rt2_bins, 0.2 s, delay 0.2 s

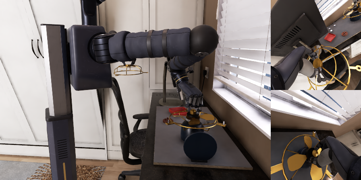R 466 -289 159, 0 0 -100, 23 -97 -1, 18, tips 17 24 124, 15 70 126, 6 45 63, -10 43 56, -22 42 51. L 405 322 325, 0 0 -100, -87 49 1, 33, tips 15 -24 124, 23 -71 126, 7 -72 125, -10 -43 56, -22 -42 51. Base. Camera -117 -932 454, 41 88 -23, 91 -42 -2

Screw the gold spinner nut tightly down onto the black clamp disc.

0 128 128 128 129 129 207 198 128 128 128 128 128 128 128 128 132 128 127 131 129 127 129 128 128 128 128 128 128 207 128 128 128 128 128 128 128 128 128 128 128 128 128 128 128 128 128 128
